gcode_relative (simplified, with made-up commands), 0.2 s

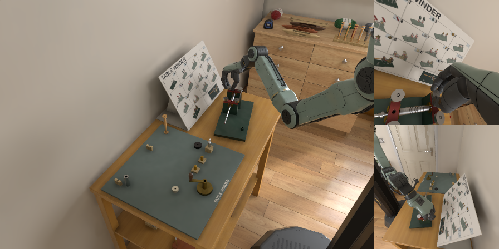R 564 -498 112, 1 0 -100, 86 -50 0, 13, tips 14 42 148, 32 72 149, 8 76 150, -13 52 67. Base. Camera 332 761 976, 26 -70 -66, -94 -34 -2

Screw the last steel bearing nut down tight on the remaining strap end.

G91 G1 X0.0 Y0.9 Z-0.1 A-0.3 B0.3 C-7.9 S0.0
M100 (thumb) 2.1 7.5 -4.9
M100 (index) -0.8 -4.4 -2.2
M100 (middle) -0.4 -3.8 -1.8
